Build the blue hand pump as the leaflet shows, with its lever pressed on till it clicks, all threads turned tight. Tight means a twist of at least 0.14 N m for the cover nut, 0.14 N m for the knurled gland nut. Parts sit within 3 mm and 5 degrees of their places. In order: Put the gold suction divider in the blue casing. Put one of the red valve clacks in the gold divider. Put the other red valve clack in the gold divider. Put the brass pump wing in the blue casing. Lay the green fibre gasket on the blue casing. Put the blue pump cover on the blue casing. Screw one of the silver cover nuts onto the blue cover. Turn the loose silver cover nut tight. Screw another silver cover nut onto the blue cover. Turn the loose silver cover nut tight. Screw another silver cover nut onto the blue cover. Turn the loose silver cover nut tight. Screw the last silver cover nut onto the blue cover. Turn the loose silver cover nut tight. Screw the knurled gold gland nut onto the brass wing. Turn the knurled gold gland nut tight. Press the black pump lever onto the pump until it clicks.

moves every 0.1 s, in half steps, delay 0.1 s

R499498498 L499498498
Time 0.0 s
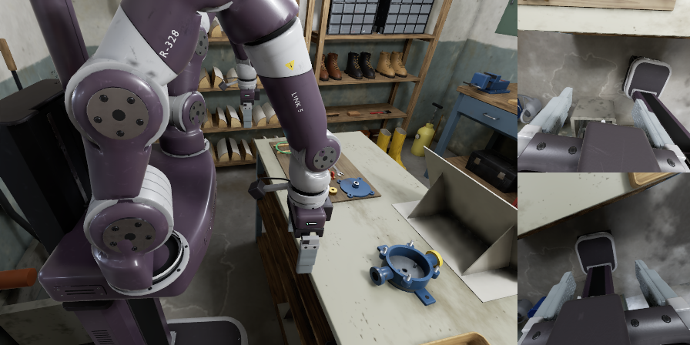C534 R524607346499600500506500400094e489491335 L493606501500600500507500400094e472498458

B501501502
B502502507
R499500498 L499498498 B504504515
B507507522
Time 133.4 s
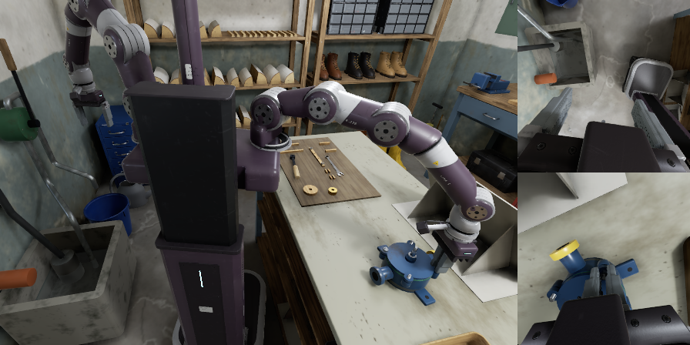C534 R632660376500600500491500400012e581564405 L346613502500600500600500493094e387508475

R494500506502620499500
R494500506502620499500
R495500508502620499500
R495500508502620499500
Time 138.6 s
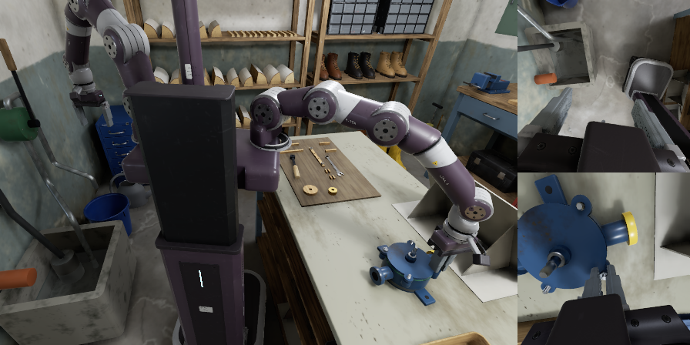C534 R631660376500600500598500520012e581564405 L346613502500600500600500493094e387508475

R498498501500546500500
R498498501500588500500
R498498501500610500500
R497498502500614500500
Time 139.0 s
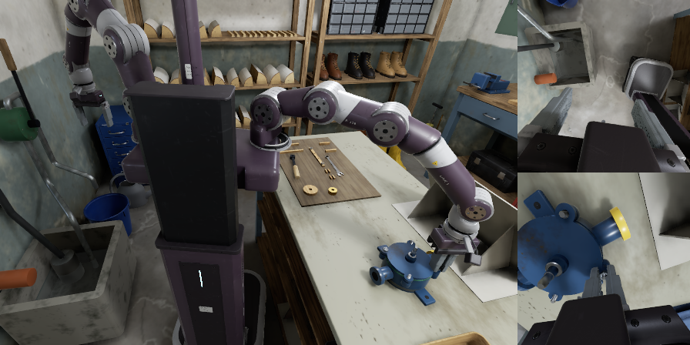C534 R631660376500600500599500488012e581564405 L346613502500600500600500493094e387508475

R497498502502616499500
R497498502501616497500
R495498503500616500500
R495498503500616500500
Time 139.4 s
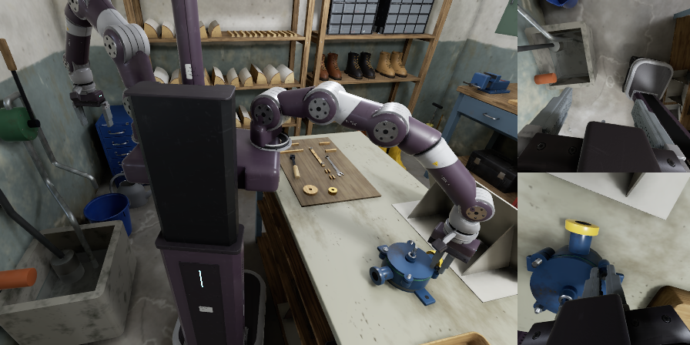C534 R632660376500600500566500425012e581564405 L346613502500600500600500493094e387508475

R495498503502614499500
R493498504502614499500
R493498504502614499500
R494498506502616499500
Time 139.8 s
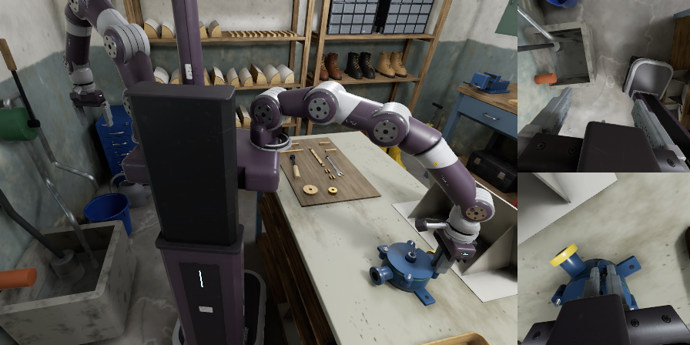C534 R632660376500600500479500402012e581564405 L346613502500600500600500493094e387508475

R494498506502616499500
R495498508502616499500
R495498508502616499500
R497498506502618499500
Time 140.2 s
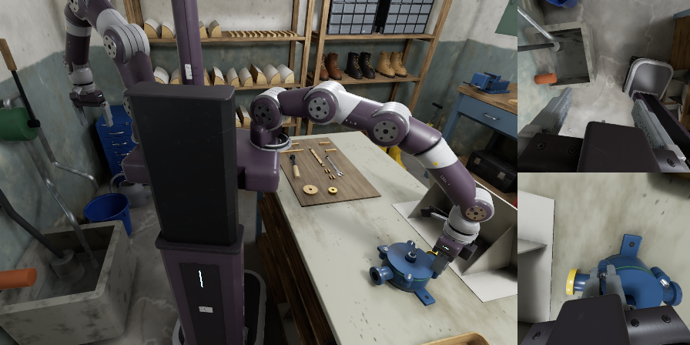C534 R632660376500600499414500449012e581564405 L346613502500600500600500493094e387508475

R499498505502620499500
R498498504502618499500
R498498501501618497500
R496498500501616497500
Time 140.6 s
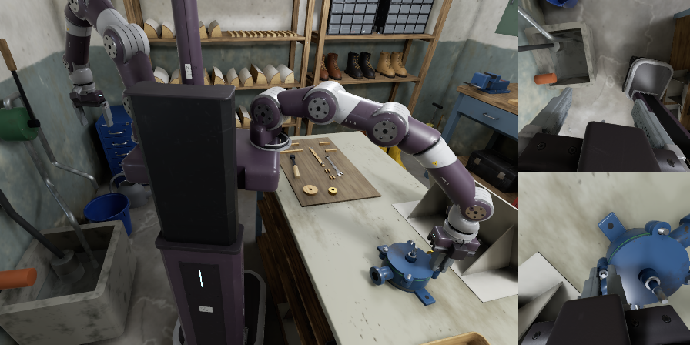C534 R632660376500600500402500520014e581564405 L346613502500600500600500493094e387508475

R497498502500616500500
R495498503500612500500
R496498505500572500500
hold
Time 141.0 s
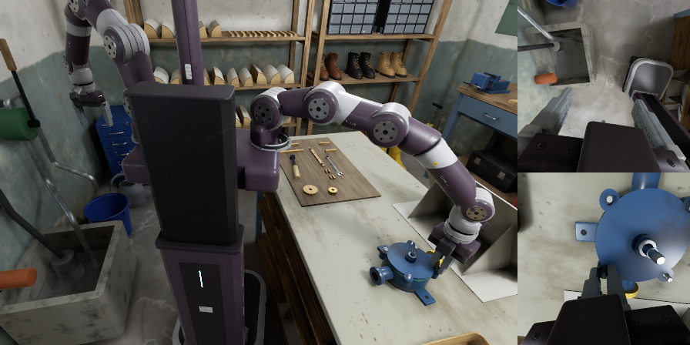C534 R632660376500600500456500590014e581564405 L346613502500600500600500493094e387508475

R496498505500506500500
hold
hold
R496498505500534500500
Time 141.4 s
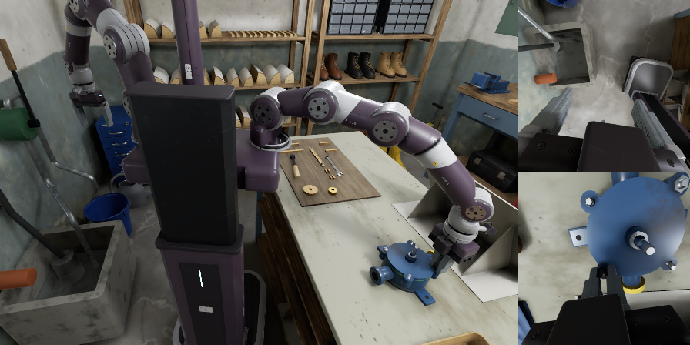C534 R632660376500600500469501595013e581564405 L346613502500600500600500493094e387508475

R496498505502570499500
R498498504502586499500
R498498504500582500500
R499498505500554500500
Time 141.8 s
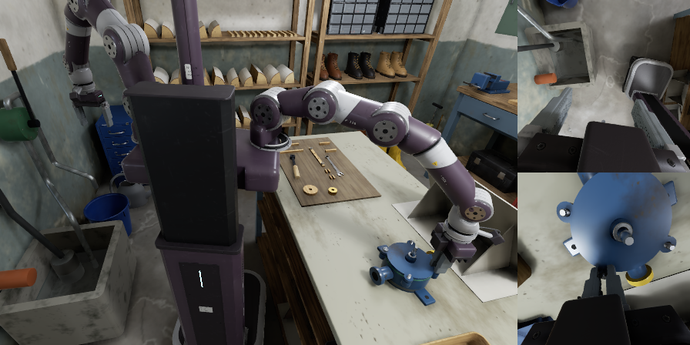C534 R631660376500600500507500600012e581564405 L346613502500600500600500493094e387508475

R499498505500524500500
hold
hold
R499498505500502500510
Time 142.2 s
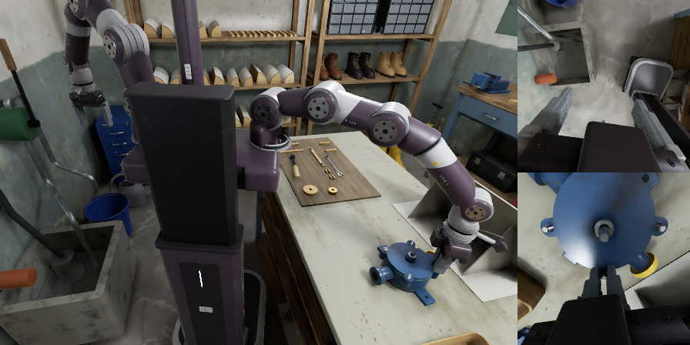C534 R631660376500600500530500595013e581564405 L346613502500600500600500493094e387508475

R499498505500502500508
hold
hold
hold
